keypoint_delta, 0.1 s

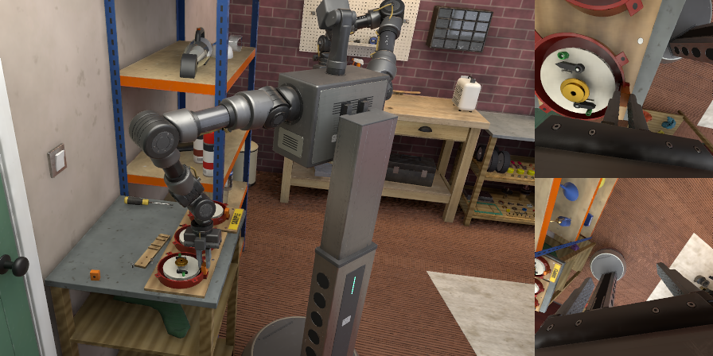R 282 497 1943, 0 100 0, 77 0 63, 110. L -140 885 1158, 6 100 -5, 99 -7 -10, 15. Base. Camera 949, 3 44 90, 100 -7 0

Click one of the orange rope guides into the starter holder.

R500500500 L497504501497500499514500497 B500500500
